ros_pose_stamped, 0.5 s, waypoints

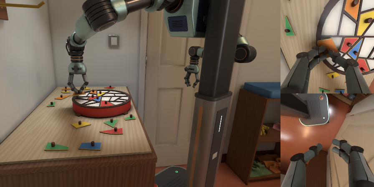R 181 -230 75, 0 0 -100, 100 -6 0, 25, tips 0 -22 146, 12 21 146, -12 21 146. L 355 522 110, 0 1 -100, -56 -83 -1, 2, tips 0 10 145, 12 -11 147, -12 -8 145. Base. Camera -556 875 382, 73 -62 -29, -64 -77 3
right_pose: {position: {x: 0.1809, y: -0.2304, z: 0.0752}, orientation: {x: 0.727, y: 0.687, z: 0.001, w: 0.001}}
right_gripper: {position: 0.0254}
right_thumb: {thumb_x: 0.0000, thumb_y: -0.0217, thumb_z: 0.1456}
right_index: {index_x: 0.0115, index_y: 0.0208, index_z: 0.1465}
right_middle: {middle_x: -0.0115, middle_y: 0.0208, middle_z: 0.1465}
left_pose: {position: {x: 0.3550, y: 0.5222, z: 0.1101}, orientation: {x: -0.957, y: 0.290, z: 0.002, w: 0.004}}
left_gripper: {position: 0.0024}
left_thumb: {thumb_x: 0.0000, thumb_y: 0.0098, thumb_z: 0.1450}
left_index: {index_x: 0.0115, index_y: -0.0115, index_z: 0.1473}
left_middle: {middle_x: -0.0115, middle_y: -0.0079, middle_z: 0.1448}
base: {forward: 0.0000, left: 0.0000, turn_left: 0.000}

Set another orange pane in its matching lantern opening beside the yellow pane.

right_pose: {position: {x: 0.1807, y: -0.2305, z: 0.0752}, orientation: {x: 0.727, y: 0.687, z: 0.001, w: 0.001}}
right_gripper: {position: 0.0252}
right_thumb: {thumb_x: 0.0000, thumb_y: -0.0220, thumb_z: 0.1457}
right_index: {index_x: 0.0115, index_y: 0.0207, index_z: 0.1472}
right_middle: {middle_x: -0.0115, middle_y: 0.0207, middle_z: 0.1472}
left_pose: {position: {x: 0.3355, y: 0.3893, z: 0.1112}, orientation: {x: -0.903, y: 0.430, z: 0.000, w: 0.001}}
left_gripper: {position: 0.0000}
left_thumb: {thumb_x: 0.0000, thumb_y: 0.0050, thumb_z: 0.1431}
left_index: {index_x: 0.0115, index_y: -0.0042, index_z: 0.1447}
left_middle: {middle_x: -0.0115, middle_y: -0.0076, middle_z: 0.1447}
base: {forward: 0.0001, left: 0.0000, turn_left: 0.000}
